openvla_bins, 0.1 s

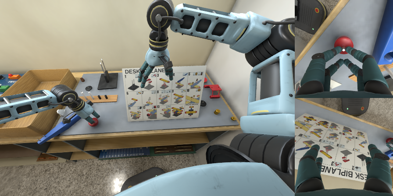R 36 -83 446, 0 64 77, -94 27 -23, 112, tips 19 -66 131, 19 66 131, -19 66 131, -19 -66 131. L -297 110 580, 9 55 83, -76 -50 41, 7, tips 19 11 131, 19 -12 131, -19 -7 132, -19 7 132. Base. Head -21 50. Camera 574, 0 -64 -77

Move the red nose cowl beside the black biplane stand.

128 128 128 128 128 128 255 128 128 128 128 128 128 128 128 128 128 128 128 128 128 128 128 128 128 0 128 126 127 128 130 126 128 131 126 128 125 127 128 128 128 128 128
